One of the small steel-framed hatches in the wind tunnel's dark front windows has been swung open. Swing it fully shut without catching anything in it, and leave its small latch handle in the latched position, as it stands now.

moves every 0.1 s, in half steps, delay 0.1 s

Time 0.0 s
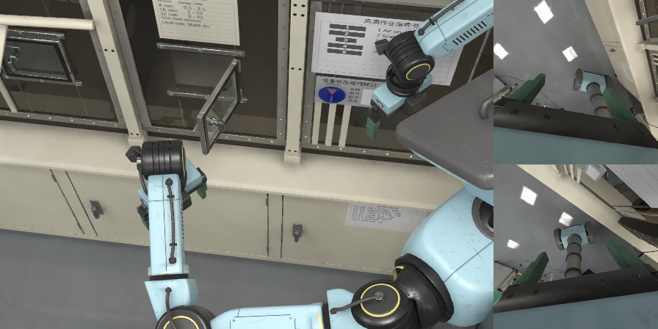C562 R563859463501600500580500560110e624763477 L454867418500600500580500560110e465834346

hold
Re494488485
Re486470463
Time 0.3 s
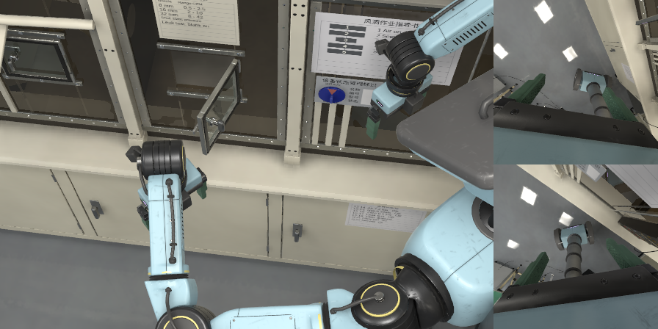C562 R563859463501600499580500560110e624763477 L454867418500600500580500560110e465834347

R499500498e479460450
Re475462447
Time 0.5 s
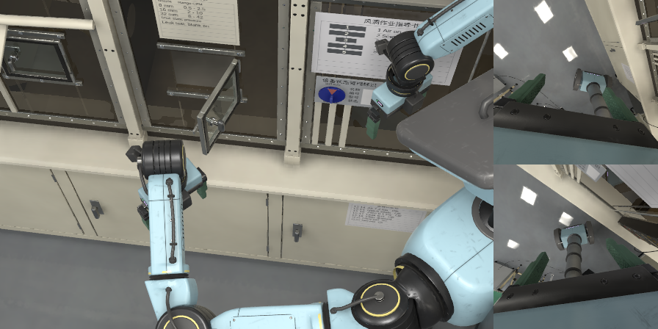C562 R563859463501600500580500560110e622760473 L455867418500600500580500560110e465834347

Re475468447
Re483480462
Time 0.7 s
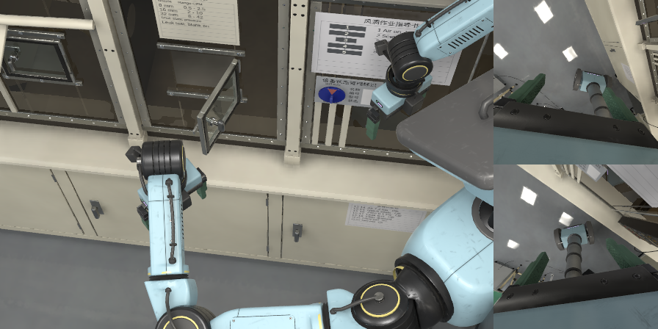C562 R563859463501600500580500560110e620756468 L454867418500600500580500560110e465833347

hold
hold
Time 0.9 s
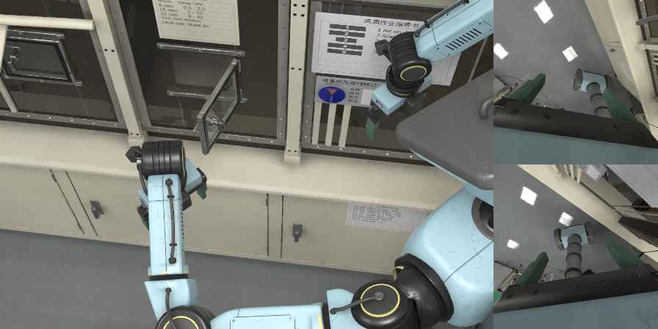C562 R563859463501600500580500560110e618753463 L454867418500600500580500560110e465834347

hold
R500504500 L500504500
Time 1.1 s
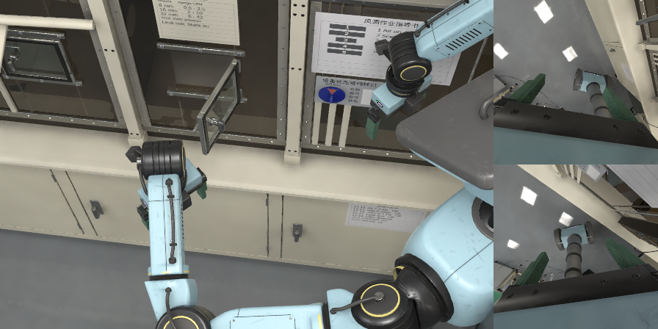C562 R563859463501600500580500560110e618753463 L454867418500600500580500560110e465834347

R500512500e500510500 L500510500e500510500
R502520499e500520500 L500520500e500520500
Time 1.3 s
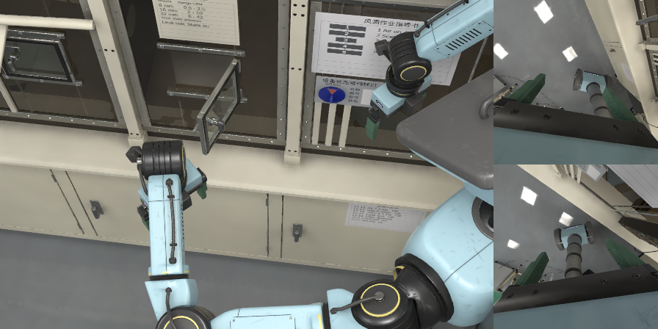C562 R563860463500600500580500560110e617753463 L454868418500600500580500560110e465834346

R502526499e502528499 L500528500e500528500
R500534500e502534499 L500534500e500534500
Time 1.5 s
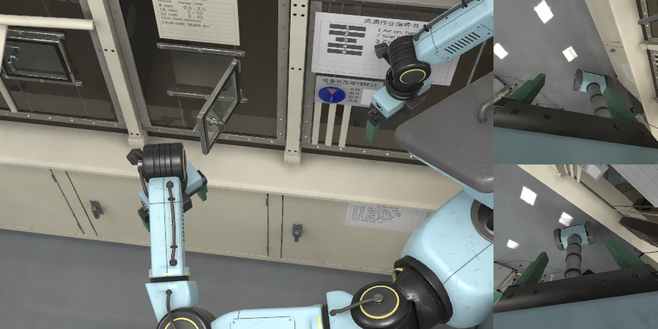C562 R563863463501600500580500560110e617755463 L454871418500600500580500560110e465836346

R500542500e498540501 L500540500e500540500
R500548500e494542502 L500546500e500542500
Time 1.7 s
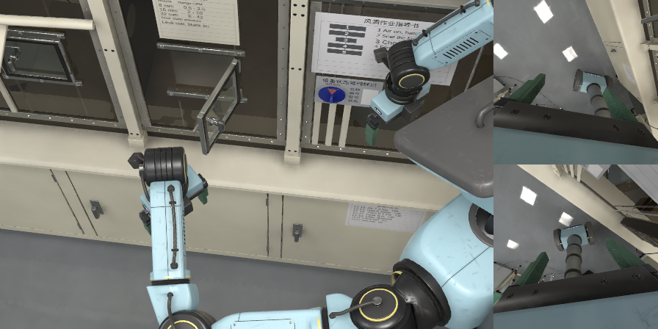C562 R563867463501600500580500560110e617759463 L455875418500600500580500560110e465840346

R500548500e494542500 L500548500e502542499
R500542500e498540501 L500542500e500540500
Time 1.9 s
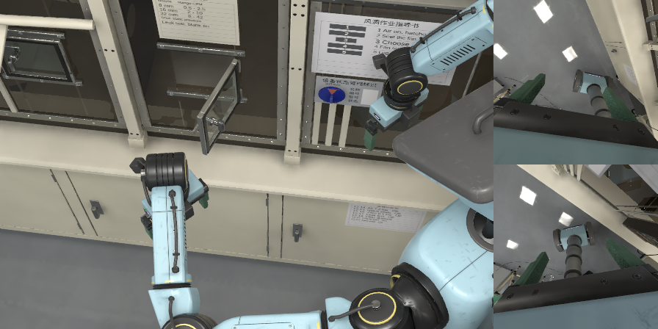C562 R564871463501600500580500560110e617764463 L455879418500600500580500560110e465844346

R498538501e500540500 L500538500e500538500
R500538500e502540499 L500538500e500540500
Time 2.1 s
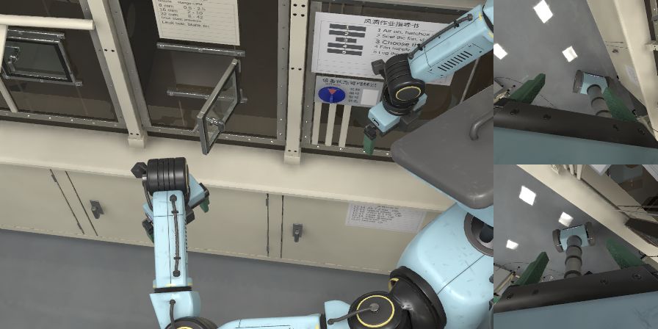C562 R564877463501600500580500560110e616768463 L455885418500600500580500560110e465849346

R500540500e502540499 L500540500e500542500
R500540500e500540500 L500542500e500542500
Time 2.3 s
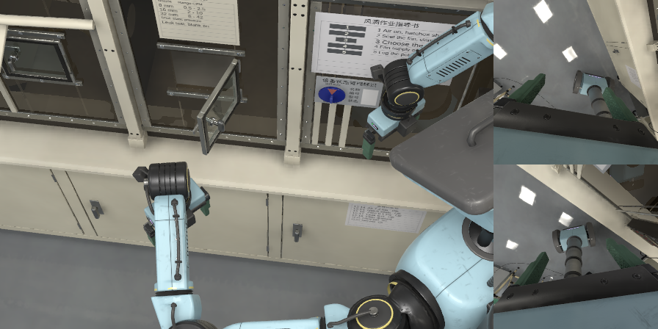C562 R563880463501600500580500560110e616773463 L455888418500600500580500560110e465853346

R500538500e500540500 L500540500e500540500
R500540500e500540500 L500540500e500540500
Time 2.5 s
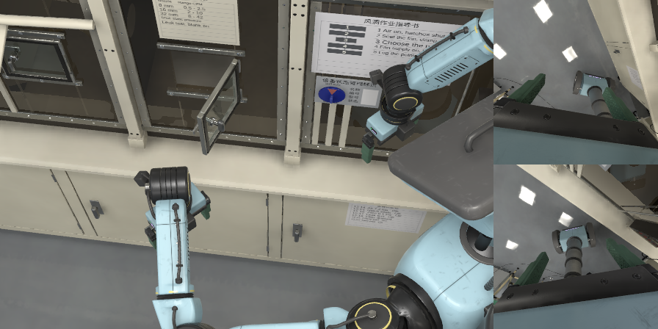C562 R563886463501600500580500560110e616777463 L455894418500600500580500560110e465858346

R500540500e500540500 L500538500e500540500
R500542500e498540501 L500542500e500540500
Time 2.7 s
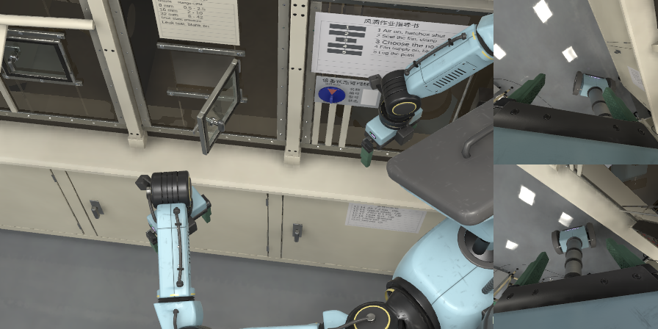C562 R563890463501600500580500560110e616782463 L455898418500600500580500560110e465862346

R500540500e498540501 L500542500e500538500
R500538500e500540500 L500538500e500538500
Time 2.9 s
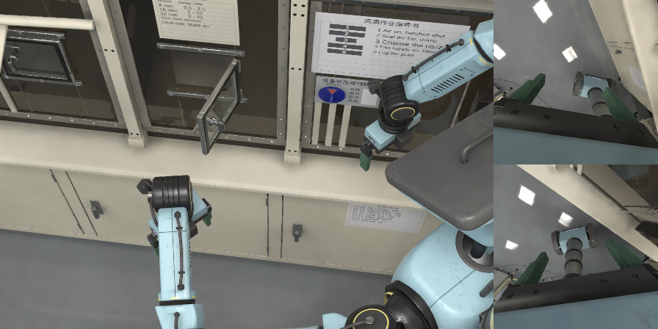C562 R563894463501600500580500560110e616786463 L455902418500600500580500560110e465867346

R500536500e502540499 L500536500e500538500
R500536500e502540499 L500536500e500540500
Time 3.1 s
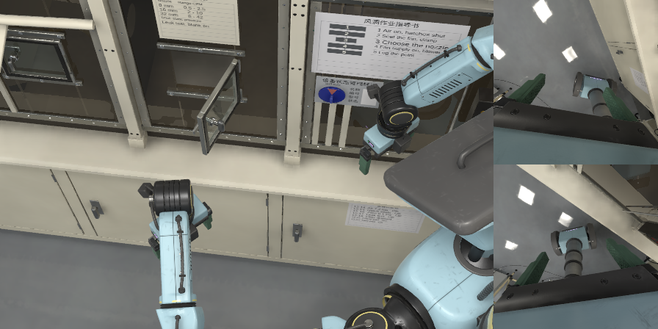C562 R564899463501600500580500560110e616791463 L455907418500600500580500560110e465871346

R500540500e500540500 L500540500e500540500
R500540500e500540500 L500540500e500540500
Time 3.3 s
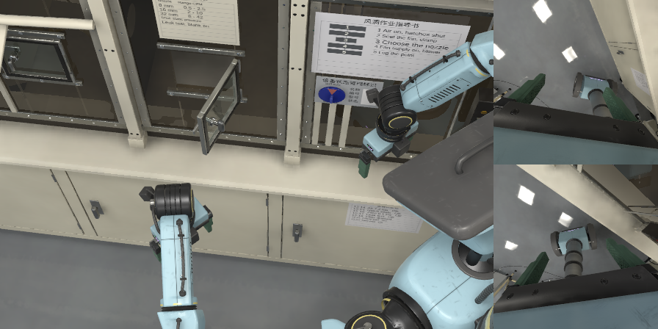C562 R563903463501600500580500560110e617795463 L455911418500600500580500560110e465875346

R500542500e498540501 L500540500e500540500
R500538500e500540500 L500538500e500538500
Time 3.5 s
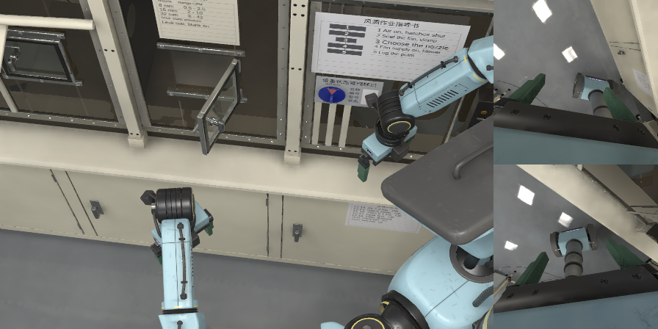C562 R563908463501600500580500560110e617799463 L455916418500600500580500560110e465880346

R500538500e500540500 L500540500e500540500
R498538501e500540500 L500540500e500540500
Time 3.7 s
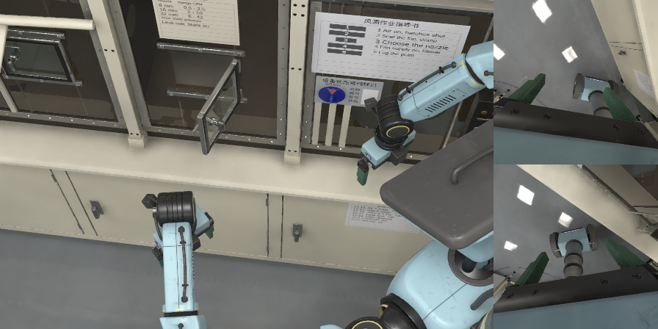C562 R564912463501600500580500560110e616804463 L455920418500600500580500560110e465884346

R500540500e500540500 L500540500e500540500
R500540500e500540500 L500540500e500540500
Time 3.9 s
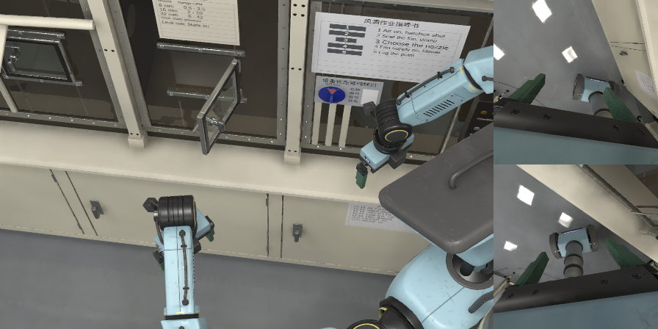C562 R563915463501600500580500560110e617808463 L455924418500600500580500560110e465889346

R500540500e500540500 L500540500e500540500
R500540500e500540500 L500540500e500540500
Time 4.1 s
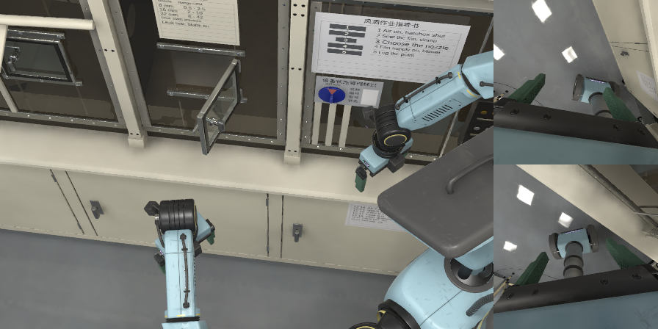C562 R563921463501600500580500560110e617813463 L455929418500600500580500560110e465893346

R500540500e500540500 L500540500e500540500
R500538500e500540500 L500538500e500540500
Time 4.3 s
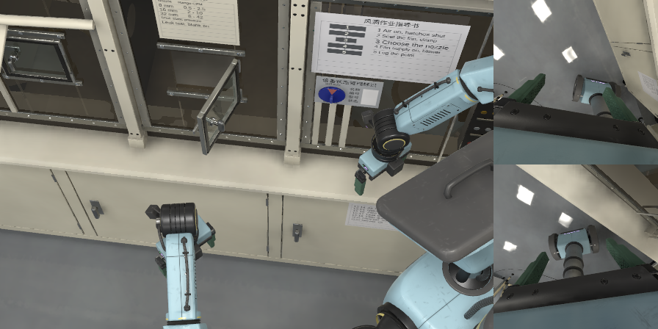C562 R563924463501600500580500560110e616817463 L455933418500600500580500560110e465898346

R500536500e502538499 L500536500e500538500
R500530500e506536498 L500530500e498536501
